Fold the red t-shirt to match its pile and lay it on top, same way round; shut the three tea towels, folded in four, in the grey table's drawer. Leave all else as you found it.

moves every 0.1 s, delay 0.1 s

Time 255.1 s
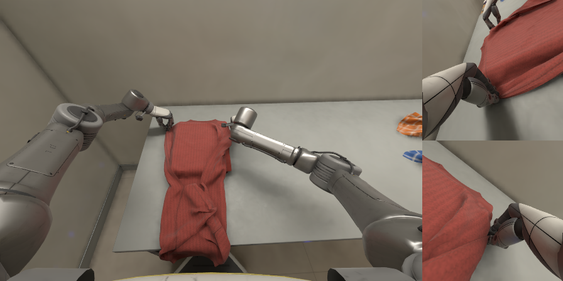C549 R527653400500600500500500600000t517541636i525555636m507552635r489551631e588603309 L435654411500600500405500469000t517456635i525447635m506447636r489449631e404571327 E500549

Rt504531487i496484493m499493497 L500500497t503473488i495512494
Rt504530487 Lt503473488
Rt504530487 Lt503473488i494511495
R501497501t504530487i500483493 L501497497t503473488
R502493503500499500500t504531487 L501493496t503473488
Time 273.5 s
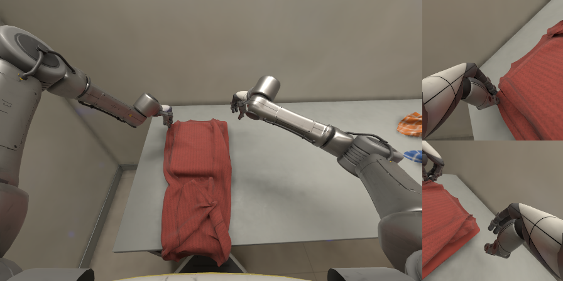C549 R527618399497600509466490594033t515526634i525575635m507575635r489575631e603586312 L440642409499600500483500401000t517459635i522444636m507444636r489448631e402530329 E500549

L506485502500509499500t504470487e499497499
L507485502500509500500t504470487e503497501
L509486502500509500500t504470487e505496501
L511486502500509500500t504470487e508495502
L513486502500509500500t504470487
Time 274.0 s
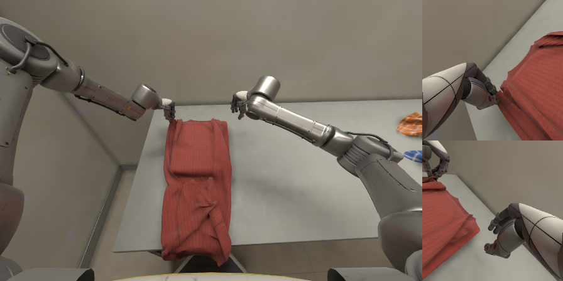C549 R527618399497600509466490594033t515526634i525575635m507575635r489575631e603586312 L445634410499600500467500406000t517459635i522443636m507444636r489448631e402526328 E500549

L513487502500508500500t504470487
L511489501500507500500t504470487
L509492501500506500500t504470487
L505495500t504470487
Lt504470487
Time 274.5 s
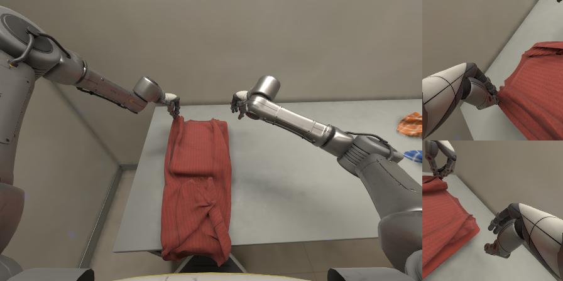C549 R527618399497600509466490594033t515526634i525575635m507575635r489575631e603586312 L450629412499600500456500410000t517459635i522443636m507444636r489448631e405523329 E500549

Lt504470487
Lt504470487
Lt504470487
Lt504470487
Lt504470487
L499500499t504470487
Lt504470487
Lt504470487
Lt504470487
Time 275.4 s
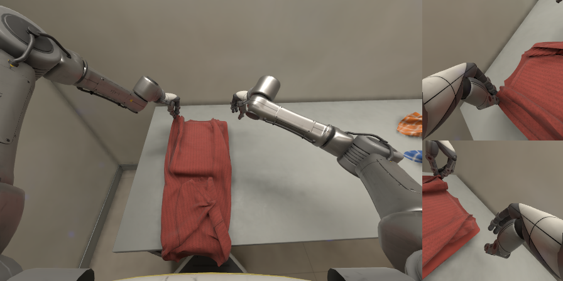C549 R527618399497600509466490594033t515526634i525575635m507575635r489575631e603586312 L450630412499600500457500410000t517459635i522443636m507444636r489448631e405524329 E500549

Lt504470487
Lt504470487
Lt504470487
L502499499t504470487
L506499499501499502500t504470487
L510500500502498503500t504470487
L514501500502497504500t504470487
L516501500502496505500t504470487
L516501501502496506500t504470487
